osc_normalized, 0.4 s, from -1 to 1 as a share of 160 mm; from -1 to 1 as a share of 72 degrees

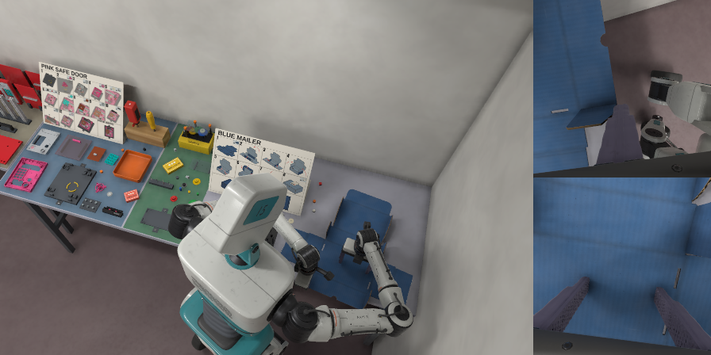R 465 -222 15, 1 0 -100, 30 -95 1, 100. L 262 -133 53, 2 -6 -100, -95 -30 0, 0. Base. Camera -284 -373 1696, 41 34 -84, 66 -75 2

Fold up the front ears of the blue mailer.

[0.000, 0.002, -0.003, 0.000, 0.000, 0.000, -0.57, 0.121, 0.034, 0.082, -0.006, 0.013, 0.004, 0.99, 0.000, 0.000, 0.000]
